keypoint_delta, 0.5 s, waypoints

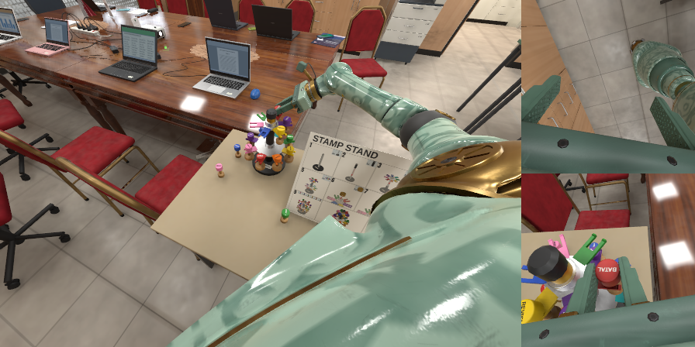R 68 400 608, -78 60 17, 21 -1 98, 26. L -476 109 -276, 0 100 0, 80 0 60, 110. Base. Head -37 53. Camera 1422, 0 79 61, 100 0 0

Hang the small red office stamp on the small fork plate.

R498507496502500509498500489 L500500500 B499500500
